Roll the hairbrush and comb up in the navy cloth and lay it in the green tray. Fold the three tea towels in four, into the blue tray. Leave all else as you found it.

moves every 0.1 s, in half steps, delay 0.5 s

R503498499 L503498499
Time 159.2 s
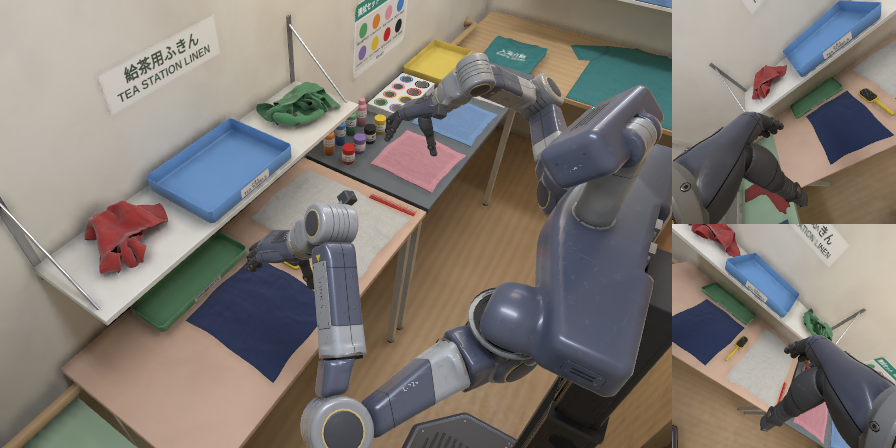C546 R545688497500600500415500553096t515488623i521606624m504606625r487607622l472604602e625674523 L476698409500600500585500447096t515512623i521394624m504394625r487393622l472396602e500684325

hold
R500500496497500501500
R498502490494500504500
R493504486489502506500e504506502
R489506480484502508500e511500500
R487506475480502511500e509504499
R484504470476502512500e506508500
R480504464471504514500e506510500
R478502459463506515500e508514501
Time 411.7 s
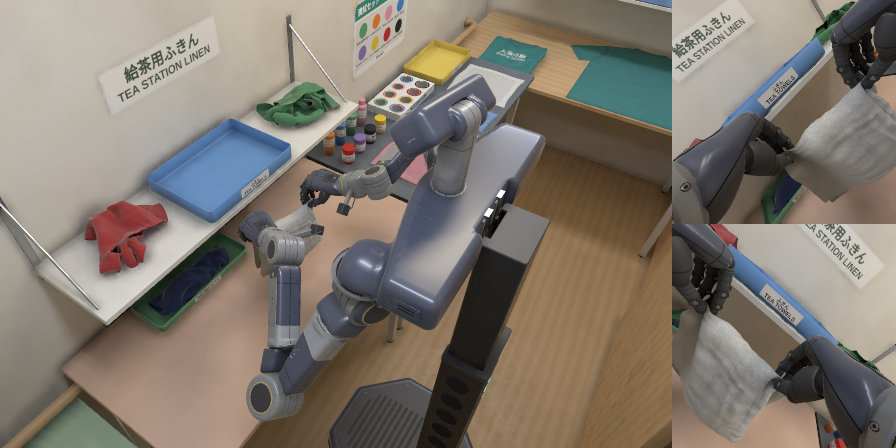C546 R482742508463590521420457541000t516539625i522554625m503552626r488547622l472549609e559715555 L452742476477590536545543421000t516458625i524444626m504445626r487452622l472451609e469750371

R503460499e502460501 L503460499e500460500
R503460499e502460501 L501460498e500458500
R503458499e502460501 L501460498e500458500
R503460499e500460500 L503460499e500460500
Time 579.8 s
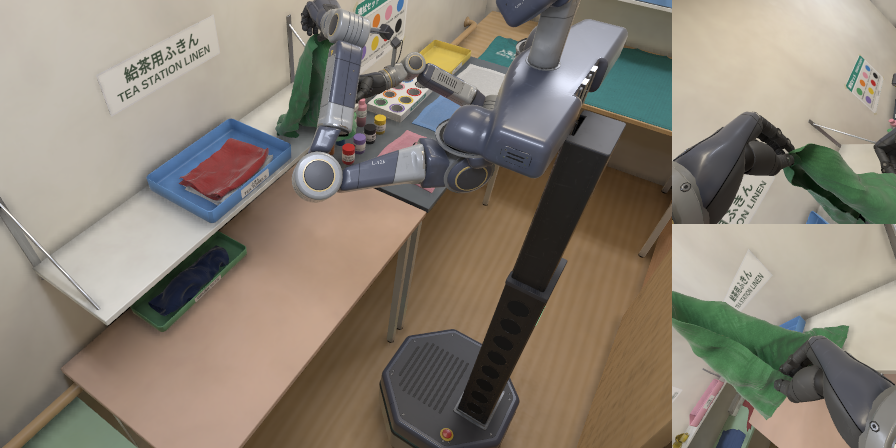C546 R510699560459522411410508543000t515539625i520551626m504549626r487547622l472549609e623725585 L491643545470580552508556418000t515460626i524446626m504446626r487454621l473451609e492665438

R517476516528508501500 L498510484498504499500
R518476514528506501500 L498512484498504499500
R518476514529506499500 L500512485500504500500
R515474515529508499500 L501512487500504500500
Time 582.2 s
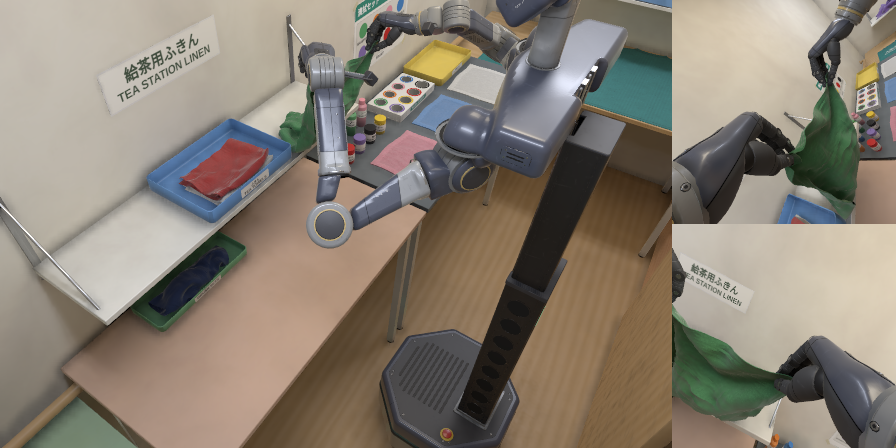C546 R525669581444582510428445542000t515540624i520552626m504549626r487547622l472549609e622681613 L490665533481585550495550413000t515461626i524447626m504446626r487454621l473451609e497686427

hold
hold
hold
B499500500
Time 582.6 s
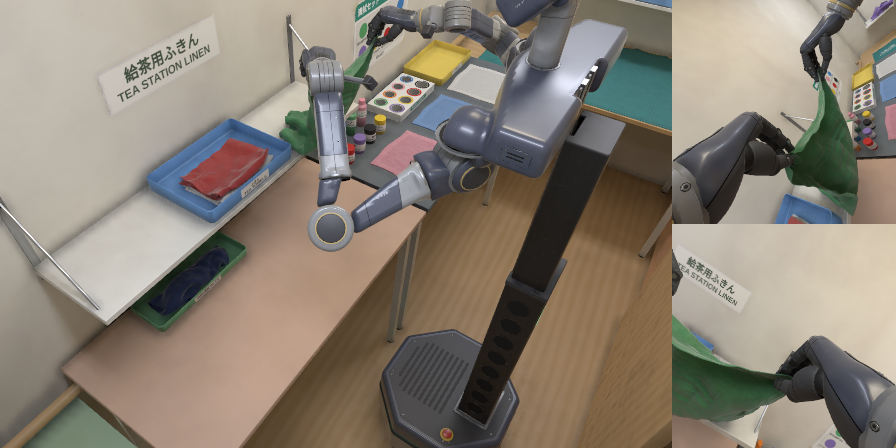C546 R525667582444581518428442539000t515540624i520552626m504549626r487547622l472549609e621678613 L491666532481585550493549413000t515461626i524447626m504446626r487454621l473451609e498687427

B491500500
B478499501
R511496494501500503500 B464498501
B453498501
B445498502
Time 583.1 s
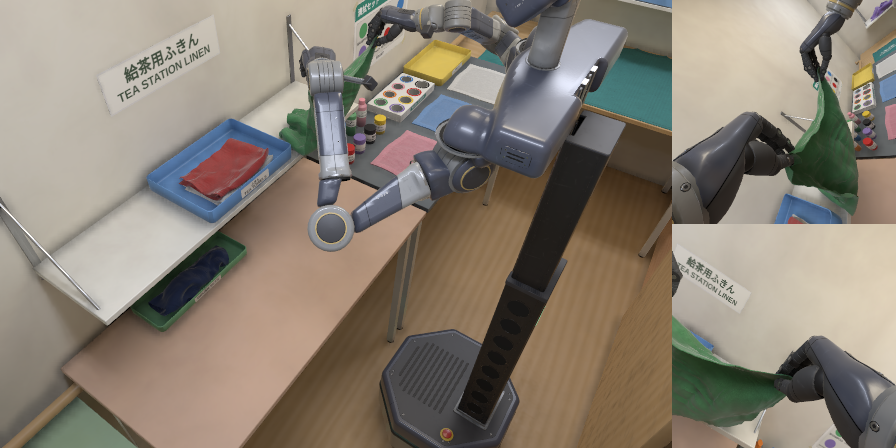C546 R525667582444581517428442539000t515540624i520552626m504549626r487547622l472549609e621678613 L491667532481585550494549413000t515461626i524447626m504446626r487454621l473451609e498688427

B441497502
B442497502
B448498501
B457498501
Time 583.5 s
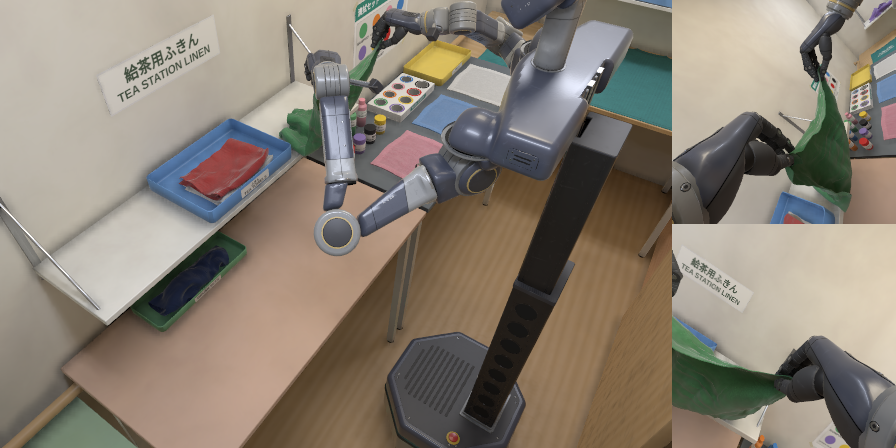C546 R533667577444581517428442539000t515540624i520552626m504549626r487547622l472549609e633678606 L499667527482585549494549413000t515461626i524447626m504446626r487454621l473451609e510687419

R489504506 B468498501
B481499501
hold
hold
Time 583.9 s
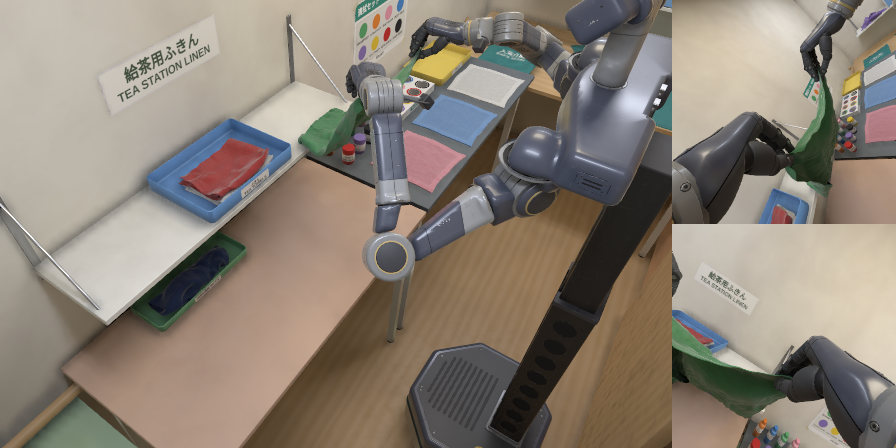C546 R558666560443580517429441538000t515540624i520552626m504549626r487547622l472549609e653678592 L523666510481585550494550413000t515461626i524447626m504446626r487454621l473451609e532687405

hold
hold
hold
hold
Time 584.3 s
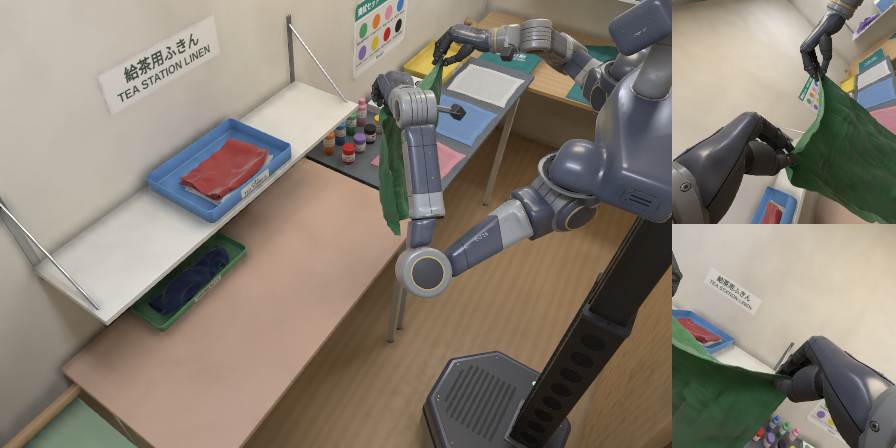C546 R567666554443580517429441538000t515540624i520552626m504549626r487547622l472549609e661678587 L533666504481585550494549413000t515461626i524447626m504446626r487454621l473451609e540688400

R509496495 L509496495
hold
hold
hold
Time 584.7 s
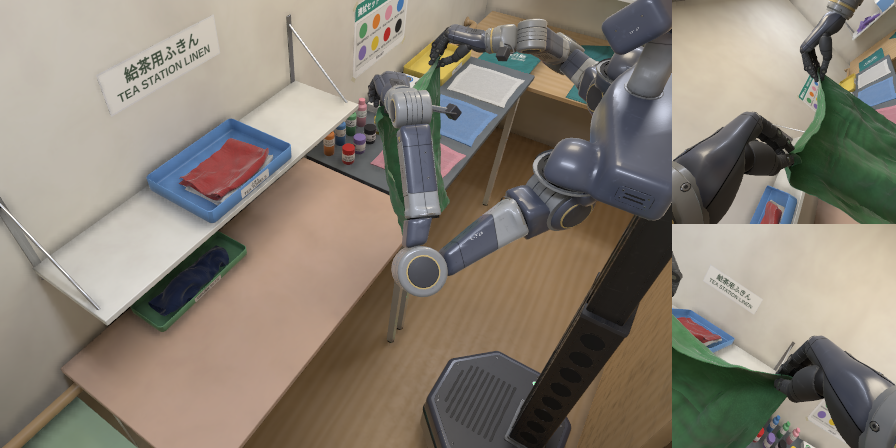C546 R564667556444581517428442538000t515540624i520552626m504549626r487547622l472549609e661678587 L530667506481585549495549413000t515461626i524447626m504446626r487454621l473451609e540688400

hold
hold
hold
hold
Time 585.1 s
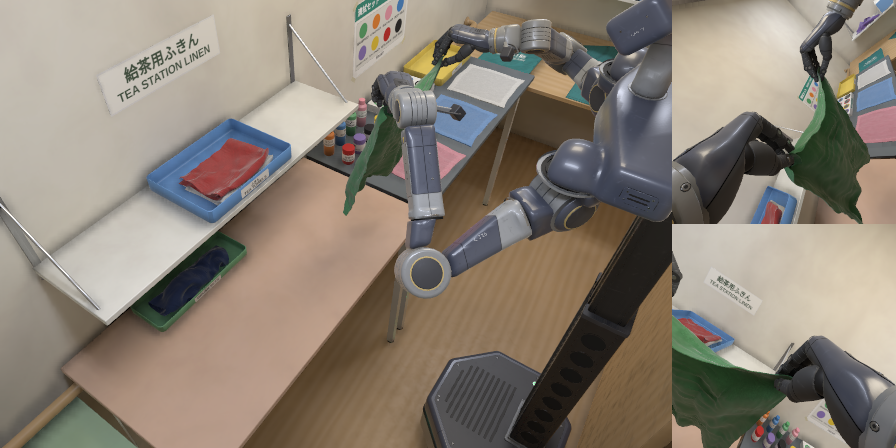C546 R566666555443581517428442538000t515540624i520552626m504549626r487547622l472549609e661678587 L532666505481585549494549413000t515461626i524447626m504446626r487454621l473451609e540688400

hold
hold
hold
hold
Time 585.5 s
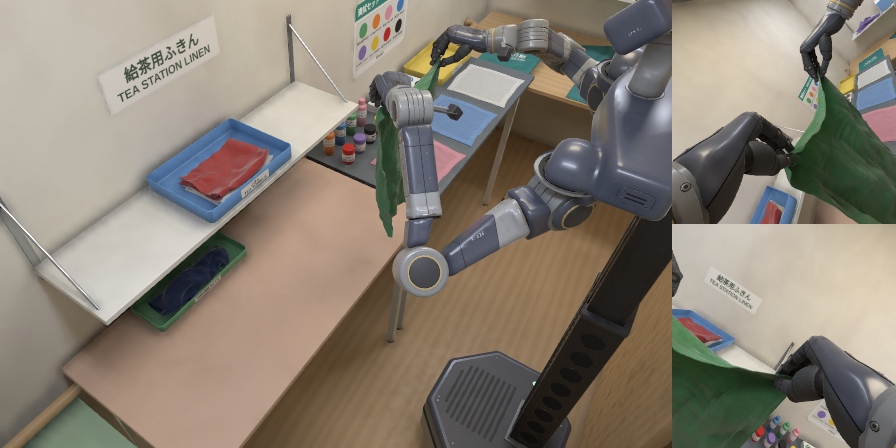C546 R565667555443581517428442538000t515540624i520552626m504549626r487547622l472549609e661678587 L531667505481585549494549413000t515461626i524447626m504446626r487454621l473451609e540688400

hold
hold
hold
hold
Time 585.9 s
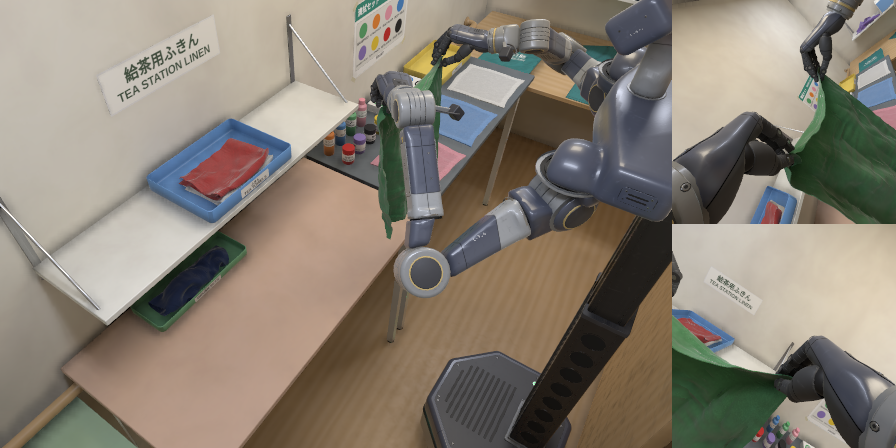C546 R565667555443581517428442538000t515540624i520552626m504549626r487547622l472549609e661678587 L532667505481585549494549413000t515461626i524447626m504446626r487454621l473451609e540688400

hold
hold
hold
hold
